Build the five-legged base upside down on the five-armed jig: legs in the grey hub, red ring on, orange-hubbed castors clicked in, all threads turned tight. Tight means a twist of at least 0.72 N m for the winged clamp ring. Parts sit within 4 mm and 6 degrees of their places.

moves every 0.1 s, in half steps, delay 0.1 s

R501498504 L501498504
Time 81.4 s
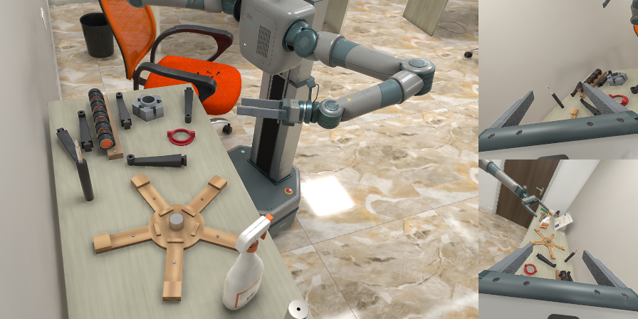C543 R461653623511531406412458476128e407695718 L521684504401507512513542590128e662666537

R501494504 L501494504
R501482504e500486500 L501482502e499486498
R501466502e500470500 L501464502e499470498
R501448502e500452498 L501446502e499452498
R501434504e499440496 L501432504e499440498
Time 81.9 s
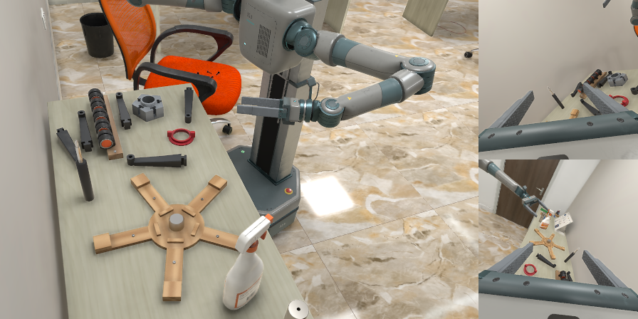C543 R461650623511531406412458476128e407691718 L521681504401507512513541590128e662662537

R501426504e499432494 L501424504e498434500
R501428504e499434496 L501428504e498436500
R501438502e500440498 L501436504e499442498
R500440502e500444500 L501440502e499444498
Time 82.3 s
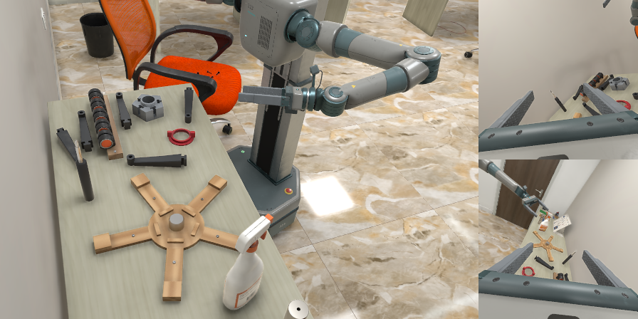C543 R461639623511531406412458476128e407680717 L521670504401507512514541590128e662652537

R499440504e500444500 L501440502e499444498
R499442504e500446500 L501442502e499446498
R501446504e500450500 L501446504e499448498
R501456504e501460504 L501456504e497454495
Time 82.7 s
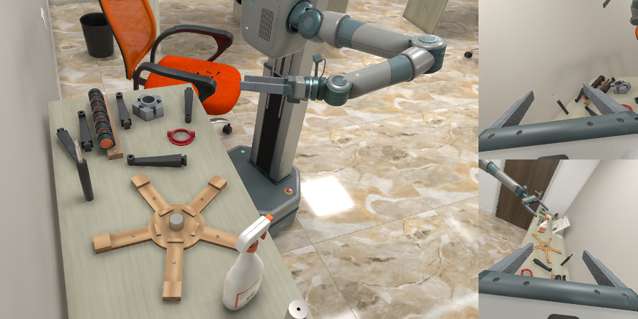C543 R461631623511531406412458476128e407673717 L521662504401507512514541590128e662645537

R501472504 L501470504
hold
hold
R501496502
